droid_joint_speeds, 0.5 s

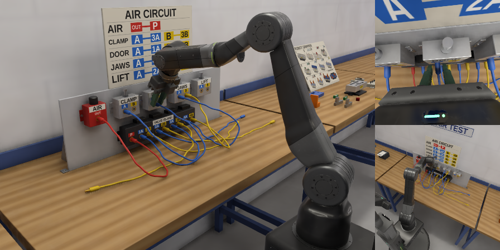R joints -18 34 64 -8 53 15, 713 119 185, 50 5 -87, 10 -100 0, 26. Torso joints 353. Base. Camera -362 846 555, 73 -59 -34, -64 -77 -1

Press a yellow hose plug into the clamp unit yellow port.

[-0.04, -0.10, 0.01, 0.04, 0.08, -0.08, 0.77, 0.000, 0.000, 0.000, 0.000]
